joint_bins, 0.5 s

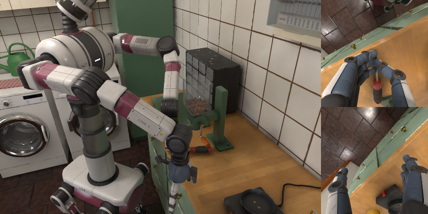R joints 98 8 22 43 -27 -58 -80, 673 -241 964, 0 0 -100, 0 100 0, 126, tips 0 -75 145, 23 74 147, 0 74 147, -23 74 147. L joints 92 6 53 80 -83 -58 -4, 518 35 902, 3 7 -100, -24 97 6, 0, tips 0 6 145, 23 -3 145, 0 -7 147, -23 0 145. Torso joints 337. Camera 920 -774 1640, -43 76 -49, 88 47 -6

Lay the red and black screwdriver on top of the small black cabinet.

128 128 128 129 128 128 128 255 128 128 128 128 128 128 128 128 128 128 128 128 128 129 128 128 129 129 130 26 128 143 131 128 118 129 128 118 130 128 117 130 128
